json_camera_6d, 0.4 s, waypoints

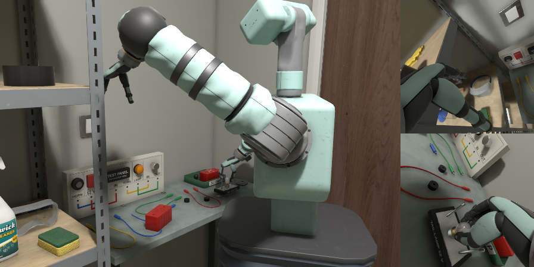R 127 214 1543, -1 98 19, -98 -5 20, 17, tips 13 25 104, 17 54 105, 4 54 105. L -248 -98 959, -2 98 19, 98 6 -21, 81, tips 13 10 103, 18 -89 104, 3 -90 105. Base. Camera 564, 2 -98 -18
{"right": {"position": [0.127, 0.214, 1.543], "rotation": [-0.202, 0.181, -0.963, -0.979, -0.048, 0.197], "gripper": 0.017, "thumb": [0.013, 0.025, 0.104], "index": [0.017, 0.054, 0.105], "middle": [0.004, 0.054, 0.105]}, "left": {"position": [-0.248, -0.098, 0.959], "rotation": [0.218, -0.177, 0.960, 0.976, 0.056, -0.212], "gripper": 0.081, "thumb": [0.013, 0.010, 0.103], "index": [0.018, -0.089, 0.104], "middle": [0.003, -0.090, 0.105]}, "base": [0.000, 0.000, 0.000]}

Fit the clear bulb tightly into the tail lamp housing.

{"right": {"position": [0.125, 0.216, 1.543], "rotation": [-0.794, 0.096, -0.600, -0.608, -0.153, 0.779], "gripper": 0.002, "thumb": [0.014, 0.042, 0.098], "index": [0.017, 0.043, 0.102], "middle": [0.004, 0.048, 0.103]}, "left": {"position": [-0.248, -0.098, 0.959], "rotation": [0.219, -0.176, 0.960, 0.976, 0.056, -0.212], "gripper": 0.081, "thumb": [0.013, 0.010, 0.103], "index": [0.018, -0.089, 0.104], "middle": [0.003, -0.090, 0.105]}, "base": [0.000, 0.000, 0.000]}
